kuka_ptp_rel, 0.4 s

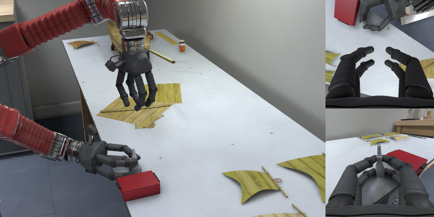R joints 108 -6 -130 95 6 -83 -140, 647 119 29, 97 21 -14, 21 -98 0, 3, tips 18 -10 146, 18 9 146, -18 16 146, -18 -16 146. L joints -52 147 74 80 -69 92 -154, 616 206 171, 0 0 -100, -95 31 0, 26, tips 18 21 146, 18 -21 147, -18 -21 147, -18 21 147. Torso joints 246. Camera 1254 -775 633, -46 80 -38, 88 48 -4

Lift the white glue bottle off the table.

R: PTP_REL {A1 -0.07, A2 -0.14, A3 -0.02, A4 -0.20, A5 0.03, A6 0.05, A7 0.01}
R: GRIP(0.0)
R: SET_thumb({thumb_x 0.0, thumb_y 2.4, thumb_z -1.9})
R: SET_index({index_x 0.0, index_y -3.1, index_z -2.3})
R: SET_middle({middle_x 0.0, middle_y -3.4, middle_z -2.4})
R: SET_ring({ring_x 0.0, ring_y 3.1, ring_z -2.4})
L: GRIP(25.6)
